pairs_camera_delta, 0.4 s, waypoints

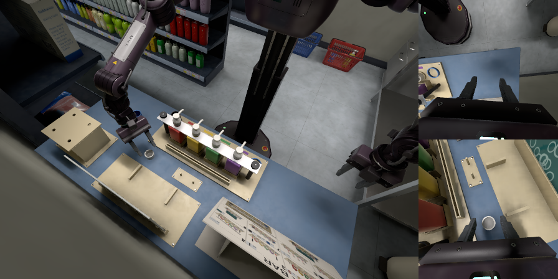R -252 36 751, 31 78 55, -73 56 -39, 54. L 436 121 580, -4 53 84, 73 60 -34, 51. Base. Camera 719, 4 -54 -84

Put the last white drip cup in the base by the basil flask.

R: position x=-2 y=+17 z=+32 rotation rx=+0.0 ry=-0.1 rz=+0.4 | L: position x=+0 y=+0 z=+0 | base forward=+0 left=+0 turn_left=+0.0
